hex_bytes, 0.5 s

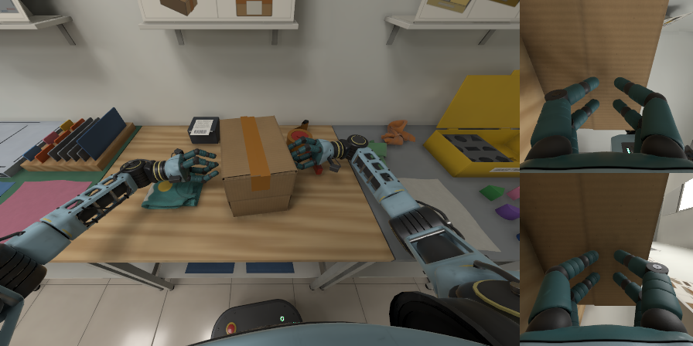R 105 393 420, -99 0 -17, 0 -100 0, 20, tips 18 -18 130, 19 18 131, -19 17 131, -19 -18 131. L -146 393 376, 99 0 17, 0 -100 0, 19, tips 18 18 131, 19 -18 131, -19 -18 131, -19 18 131. Base. Head -9 49. Camera 514, 0 75 66, 100 0 0

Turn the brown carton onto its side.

8098138B9800800800D308008008008008008008008008008008008008088138B4800800800D3E800800800800800800800800800800800800800800800800800
